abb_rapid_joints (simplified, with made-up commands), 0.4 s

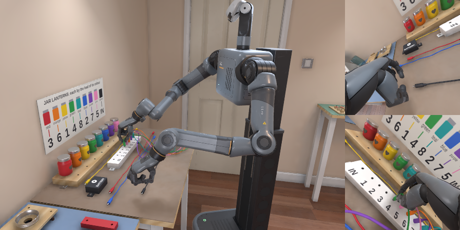R joints 41 36 -65 90 12 -70 81, 631 -109 72, 5 -4 -100, 98 -20 6, 0, tips 25 46 121, 25 64 124, 6 44 75, -13 40 66. L joints 4 33 -15 102 18 -61 24, 567 308 59, 0 0 -100, -100 -2 0, 8, tips 17 -29 107, 26 -64 108, 6 -43 75, -13 -40 66. Torso joints 732. Base. Camera 597 1140 617, -17 -93 -31, -98 17 1
T_ROB_R: MoveAbsJ [40.9,36.1,-64.5,89.9,12.5,-69.7,80.6], v10, fine, tool0;
T_ROB_R: g_MoveTo 0.0;
T_ROB_R: Set_thumb [24.9,45.8,120.6];
T_ROB_R: Set_index [25.1,64.1,124.0];
T_ROB_R: Set_middle [5.6,44.0,74.6];
T_ROB_R: Set_ring [-13.1,40.3,66.3];
T_ROB_L: MoveAbsJ [3.7,32.5,-15.2,102.2,18.1,-61.2,24.5], v10, fine, tool0;
T_ROB_L: g_MoveTo 7.7;
T_ROB_L: Set_thumb [17.3,-29.4,107.3];
T_ROB_L: Set_index [25.5,-63.8,108.5];
T_ROB_L: Set_middle [5.6,-43.3,74.9];
T_ROB_L: Set_ring [-13.1,-40.4,66.2];
Set_torso [731.7];
Set_base [0.0,0.0,0.0];

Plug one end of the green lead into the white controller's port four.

T_ROB_R: MoveAbsJ [40.8,35.8,-64.7,89.3,12.7,-69.5,80.5], v10, fine, tool0;
T_ROB_R: Set_thumb [25.2,53.5,117.7];
T_ROB_R: Set_index [23.8,55.4,121.4];
T_ROB_R: Set_middle [5.6,43.9,74.6];
T_ROB_R: Set_ring [-13.1,40.3,66.4];
T_ROB_L: MoveAbsJ [3.8,32.5,-15.2,102.0,18.1,-61.3,24.4], v10, fine, tool0;
T_ROB_L: g_MoveTo 7.9;
T_ROB_L: Set_thumb [17.3,-28.8,107.3];
T_ROB_L: Set_index [25.9,-63.8,108.4];
T_ROB_L: Set_middle [5.6,-43.4,74.2];
T_ROB_L: Set_ring [-13.4,-41.1,65.7];
Set_base [0.1,0.0,0.0];
